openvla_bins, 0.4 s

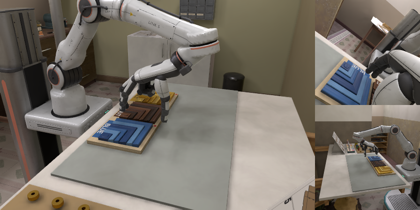R -44 20 836, -16 88 46, -94 -28 21, 121, tips 21 -4 177, 34 139 178, 9 138 178, -14 57 94, -30 55 85. Base. Camera 472, 0 -91 -42

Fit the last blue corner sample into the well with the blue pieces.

128 128 128 128 128 128 255 128 121 126 128 132 127 128 133 128 128 128 128 128 128 128 128 128 128
